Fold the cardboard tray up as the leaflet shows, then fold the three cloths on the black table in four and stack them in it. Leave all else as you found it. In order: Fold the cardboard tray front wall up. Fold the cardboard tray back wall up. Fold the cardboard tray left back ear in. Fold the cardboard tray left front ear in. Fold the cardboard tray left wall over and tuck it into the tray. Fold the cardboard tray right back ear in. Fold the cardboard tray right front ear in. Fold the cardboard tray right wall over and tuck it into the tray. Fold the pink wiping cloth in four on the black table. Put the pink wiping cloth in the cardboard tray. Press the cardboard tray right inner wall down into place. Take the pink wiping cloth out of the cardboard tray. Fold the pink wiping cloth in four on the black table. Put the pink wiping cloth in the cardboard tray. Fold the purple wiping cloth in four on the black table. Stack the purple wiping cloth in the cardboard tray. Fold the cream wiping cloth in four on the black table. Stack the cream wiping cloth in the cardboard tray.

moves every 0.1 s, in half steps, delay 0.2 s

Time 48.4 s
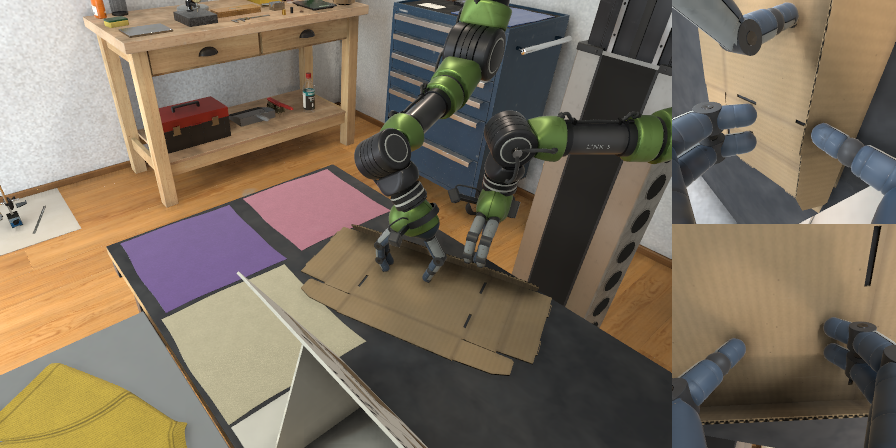C535 R531650427499600500412499547063t500460645i512540647m488540647e566569501 L561642420473582450539557572039t500529630i512473630m488473630e654575433

Ri500498500 L509492518
L513492525
L517494530t500499500
Rt500500501 L520496531
Rt500499500 L520498531t500501500
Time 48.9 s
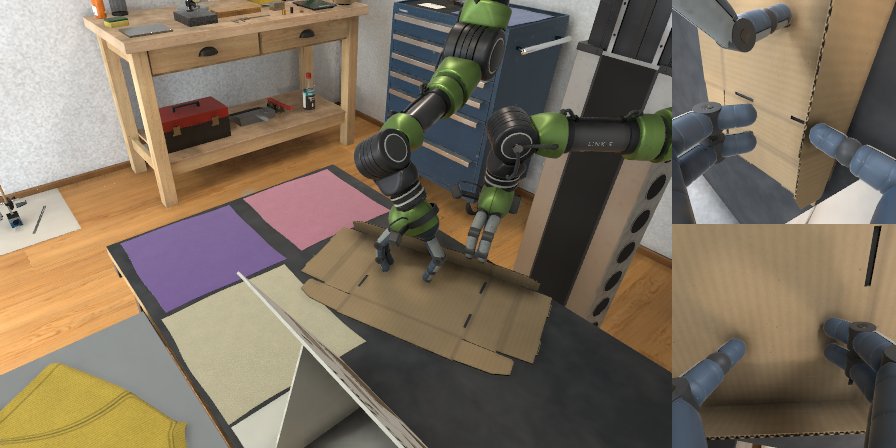C535 R531650427500600500412500547063t500460646i512540647m488540647e566569501 L562641423473582450539557572038t500527629i512473630m488473630e655574432

Rt500500499 L519498525
L514500516t500501500
L507500508t500501500
Ri500499500
hold
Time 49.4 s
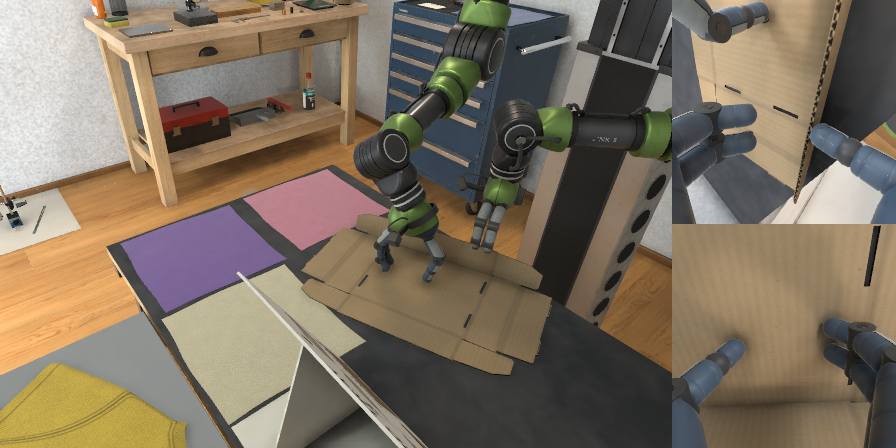C535 R531650427499600500412500547063t500459645i512539647m488540647e566569501 L566641429473582449539557572038t500528629i512473630m488473630e659574431

Rt500500501
L501500502
L503502508
L506506511
L507508514t500501500
